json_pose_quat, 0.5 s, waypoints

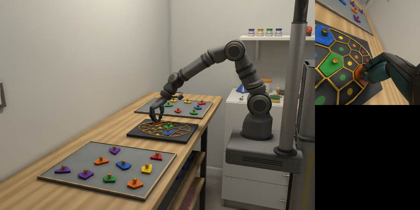R 526 92 40, 2 -1 -100, 74 67 1, 4, tips 12 29 105, 20 44 105, 5 46 106. Base. Camera 29 1360 512, 35 -90 -28, -93 -36 -2
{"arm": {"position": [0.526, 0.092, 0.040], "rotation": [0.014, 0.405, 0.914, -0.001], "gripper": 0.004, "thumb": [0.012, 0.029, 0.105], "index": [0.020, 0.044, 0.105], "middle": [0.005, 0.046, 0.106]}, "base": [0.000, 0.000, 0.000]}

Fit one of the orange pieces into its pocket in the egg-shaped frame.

{"arm": {"position": [0.526, 0.092, 0.041], "rotation": [0.013, 0.405, 0.914, 0.002], "gripper": 0.007, "thumb": [0.012, 0.027, 0.105], "index": [0.020, 0.046, 0.105], "middle": [0.005, 0.048, 0.106]}}
